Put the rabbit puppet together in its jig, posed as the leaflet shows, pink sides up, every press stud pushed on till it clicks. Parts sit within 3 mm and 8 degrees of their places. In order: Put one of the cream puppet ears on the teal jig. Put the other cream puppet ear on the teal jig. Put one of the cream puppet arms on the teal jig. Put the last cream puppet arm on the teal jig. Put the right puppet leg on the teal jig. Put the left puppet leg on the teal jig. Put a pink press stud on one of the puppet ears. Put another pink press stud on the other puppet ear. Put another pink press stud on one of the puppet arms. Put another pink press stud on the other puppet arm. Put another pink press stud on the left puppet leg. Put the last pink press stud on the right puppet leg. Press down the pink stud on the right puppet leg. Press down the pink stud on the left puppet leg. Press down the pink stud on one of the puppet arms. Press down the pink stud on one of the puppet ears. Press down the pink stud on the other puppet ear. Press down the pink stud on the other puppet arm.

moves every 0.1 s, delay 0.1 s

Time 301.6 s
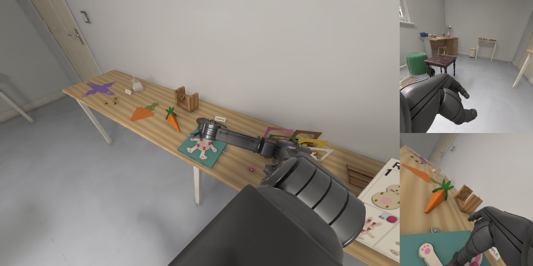C546 R499636389486593534481464591061t513489603i513589604m506536562r492534556l482533550e576597316 L366647223496571570600501505015t512480605i513442605m506463562r492466555l482467550e438597139 E460546

R501507502
R500508501
R500511501
R500513501
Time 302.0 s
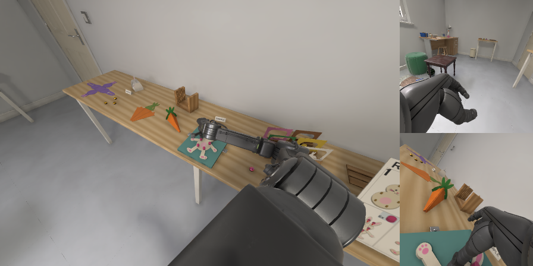C546 R499637390486593534481464591061t513489603i513589604m506536562r492534556l482533550e576598317 L366647224496571570600501505015t512480605i513442605m506463562r492466555l482467550e438597139 E460546

R500515502
R501516502t501502501
R501516502
Rt501503501
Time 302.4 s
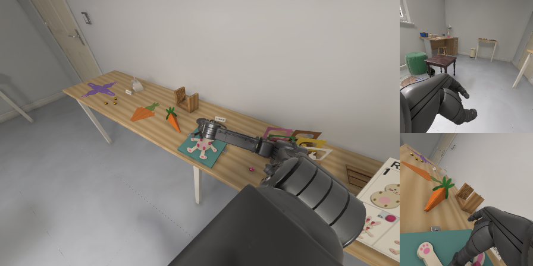C546 R499638391486594532481465592062t512488602i513589604m506536562r492534556l482533550e575599318 L366648224496571571600501505015t512480605i513442605m506463562r492466555l482467550e438598140 E460546

hold
hold
Rt501502500
R501514502t501499500
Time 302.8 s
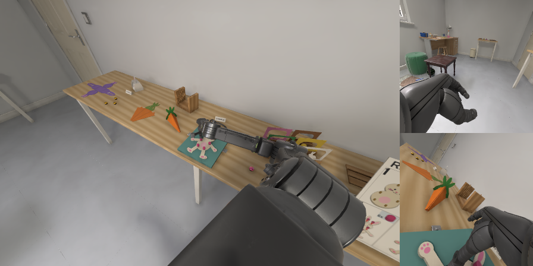C546 R499638391486594531481466592061t512489602i513589604m506536562r492534556l482533550e575598318 L366648224496571571600501505015t512480605i513442605m506463562r492466555l482467550e438598140 E460546

Rt501497499
hold
Rt501497499
hold
R501510500
R501506498
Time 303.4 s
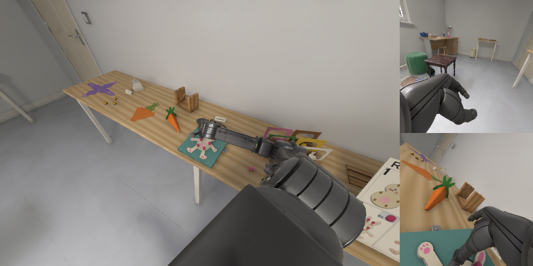C546 R499639391486594532481466592062t513488601i513589604m506536562r492534556l482533550e575599318 L366647224496571571600501505015t512480605i513442605m506463562r492466555l482467550e438597140 E460546

R501501496
R501497496
R501493496
R500490497
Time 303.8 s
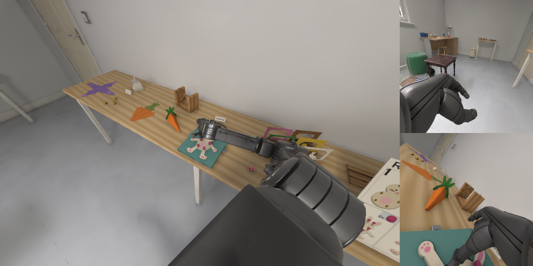C546 R499638390486594532481466592060t513490602i513589604m506536562r492534556l482533550e575598317 L366647223496571570600501505015t512480605i513442605m506463562r492466555l482467550e438597139 E460546

R505489502
R513492511t500501502
R522496521t499502502e510484506
R529498530t499502502
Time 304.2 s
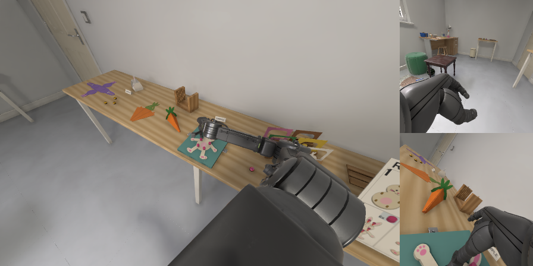C546 R500635390486593534481464591064t513486601i513589604m506536562r492534556l482533550e577597317 L366647223496571570600501505015t512480605i513442605m506463562r492466555l482467550e438597139 E460546

R530501531
R525504525
R517507516
R509507508
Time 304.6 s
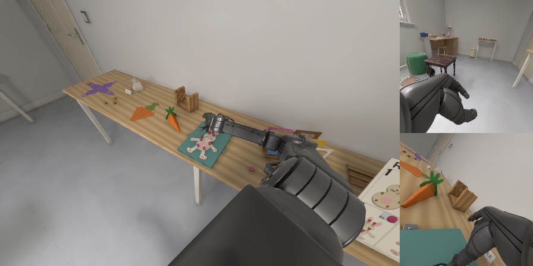C546 R508635399486593534481464591061t513489603i513589604m506536562r492534556l482533550e580592318 L366647223496571570600501505015t512480605i513442605m506463562r492466555l482467550e438597139 E460546

R504508504
R501508501
R500510501
R500513502t499502501
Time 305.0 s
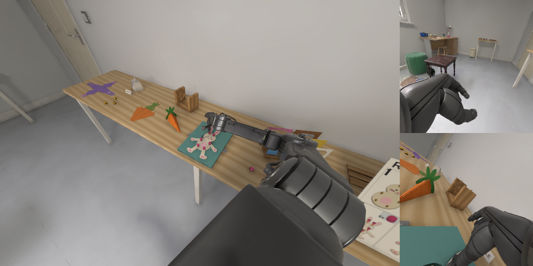C546 R511637402486593534481464591062t513488603i513589604m506536562r492534556l482533550e580592319 L366647224496571570600501505015t512480605i513442605m506463562r492466555l482467550e438597139 E460546

R500515503
R501516503
R501517502
Rt500504502
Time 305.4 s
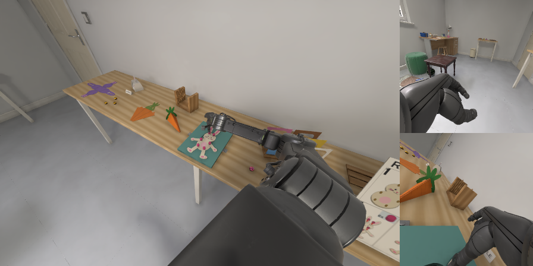C546 R511638403486593533481465592063t513487602i513589604m506536562r492534556l482533550e579592320 L366647224496571571600501505015t512480605i513442605m506463562r492466555l482467550e438597140 E460546

R501516502
hold
Rt500504501
hold
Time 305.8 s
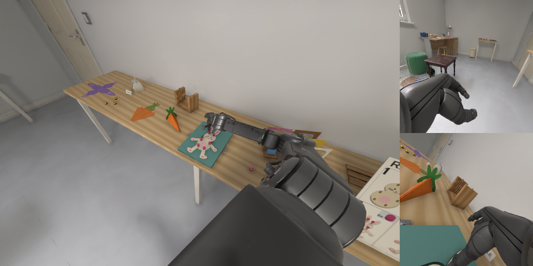C546 R511638403486594531481467592062t513488603i513589604m506536562r492534556l482533550e579592321 L366647224496571571600501505015t512480605i513442605m506463562r492466555l482467550e438598141 E460546

Rt500505502
hold
hold
R501517505
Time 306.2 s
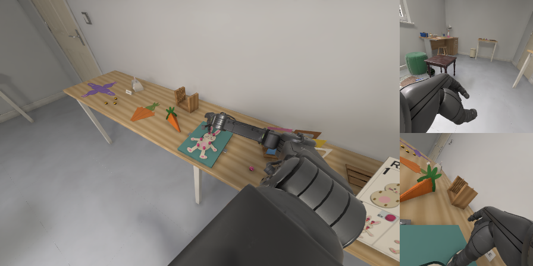C546 R511638403486594531481467593061t513489603i513589604m506536562r492534556l482533550e579592321 L366647224496571571600501505015t512480605i513442605m506463562r492466555l482467550e438598140 E460546

R501517506
R501518507t500506502
R501518507
Rt499508502
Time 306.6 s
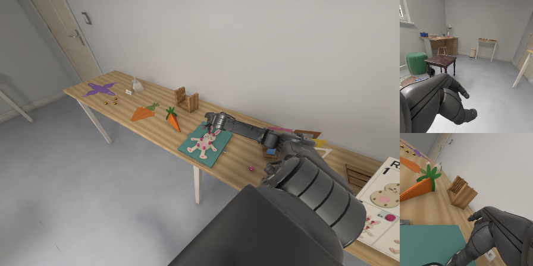C546 R511638404486594530481467593064t514486602i513589604m506536562r492534556l482533550e578592322 L366647224496571571600501505015t512480605i513442605m506463562r492466555l482467550e438598141 E460546

Rt498509503
Rt498510503
Rt498512503
hold
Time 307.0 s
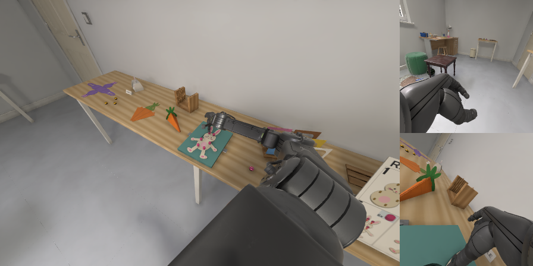C546 R511638405486594530481468593065t514486602i513589604m506536562r492534556l482533550e578592322 L366647224496571571600501505015t512480605i513442605m506463562r492466555l482467550e438598141 E460546

Rt497513504
R501518505t497514504
Rt497514504
Rt497515504
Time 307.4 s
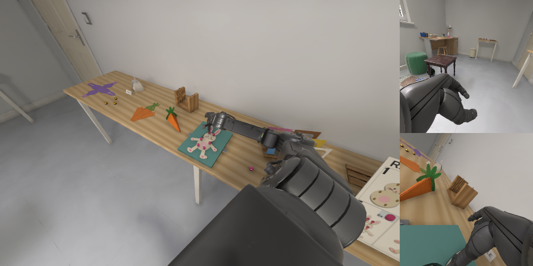C546 R511638405486594530481468593064t514486602i513589604m506536562r492534556l482533550e578592322 L366647224496571571600501505015t512480605i513442605m506463562r492466555l482467550e438598141 E460546

Rt496516504
R501517505
R501518507t496517504
R502518509t496517504
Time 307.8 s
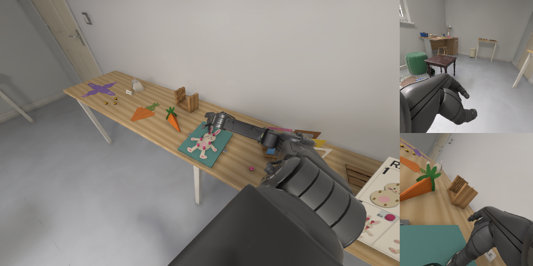C546 R511638405486594530481468593064t514486602i513589604m506536562r492534556l482533550e578592322 L366647224496571571600501505015t512480605i513442605m506463562r492466555l482467550e438598141 E460546

R502519509t495518504
R502519509t495520505
Rt494521505
Rt494522505
